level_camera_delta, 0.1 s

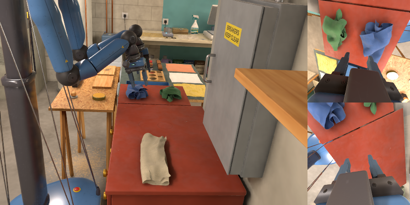R -40 464 1286, 26 96 2, 95 -26 -16, 55. L -30 472 1536, 24 97 1, -97 24 -5, 55. Base. Camera 1530, 2 40 92, 100 -6 0

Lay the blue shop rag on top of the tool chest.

R501501545497490505497 L495498516500500500497
